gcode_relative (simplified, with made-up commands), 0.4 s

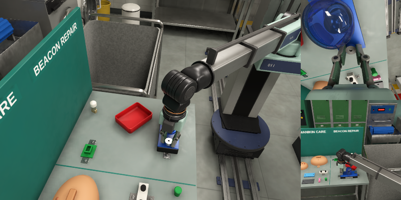R 760 -568 53, 0 0 -100, 32 95 0, 24. Camera 1228 -602 651, -73 -6 -68, -13 99 6

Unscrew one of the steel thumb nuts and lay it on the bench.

G91 G1 X0.0 Y0.0 Z0.0 A0.0 B0.0 C51.2 S16.2
